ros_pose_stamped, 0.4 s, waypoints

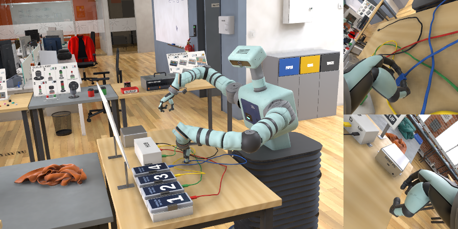R 498 -331 131, 0 0 -100, 100 0 0, 14, tips 14 21 90, 14 58 91, 6 36 62. L 538 137 10, 2 6 -100, 31 95 6, 4, tips 15 -27 90, 17 -51 92, 5 -37 54. Base. Camera 1010 1603 696, -26 -92 -28, -96 28 -5
right_pose: {position: {x: 0.4983, y: -0.3309, z: 0.1310}, orientation: {x: -0.709, y: -0.706, z: 0.000, w: 0.003}}
right_gripper: {position: 0.0140}
right_thumb: {thumb_x: 0.0140, thumb_y: 0.0205, thumb_z: 0.0902}
right_index: {index_x: 0.0141, index_y: 0.0579, index_z: 0.0914}
right_middle: {middle_x: 0.0057, middle_y: 0.0364, middle_z: 0.0622}
left_pose: {position: {x: 0.5384, y: 0.1367, z: 0.0100}, orientation: {x: 0.158, y: 0.987, z: 0.030, w: 0.006}}
left_gripper: {position: 0.0043}
left_thumb: {thumb_x: 0.0149, thumb_y: -0.0268, thumb_z: 0.0898}
left_index: {index_x: 0.0171, index_y: -0.0508, index_z: 0.0916}
left_middle: {middle_x: 0.0054, middle_y: -0.0366, middle_z: 0.0542}
base: {forward: 0.0000, left: 0.0000, turn_left: 0.000}

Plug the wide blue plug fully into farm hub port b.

right_pose: {position: {x: 0.4981, y: -0.3310, z: 0.1311}, orientation: {x: -0.709, y: -0.706, z: 0.000, w: 0.003}}
right_gripper: {position: 0.0138}
right_thumb: {thumb_x: 0.0140, thumb_y: 0.0203, thumb_z: 0.0902}
right_index: {index_x: 0.0139, index_y: 0.0579, index_z: 0.0913}
right_middle: {middle_x: 0.0057, middle_y: 0.0364, middle_z: 0.0624}
left_pose: {position: {x: 0.5439, y: 0.0918, z: 0.0561}, orientation: {x: 0.093, y: 0.995, z: 0.043, w: 0.016}}
left_gripper: {position: 0.0000}
left_thumb: {thumb_x: 0.0163, thumb_y: -0.0428, thumb_z: 0.0818}
left_index: {index_x: 0.0184, index_y: -0.0346, index_z: 0.0817}
left_middle: {middle_x: 0.0054, middle_y: -0.0376, middle_z: 0.0528}
base: {forward: 0.0000, left: 0.0001, turn_left: 0.000}
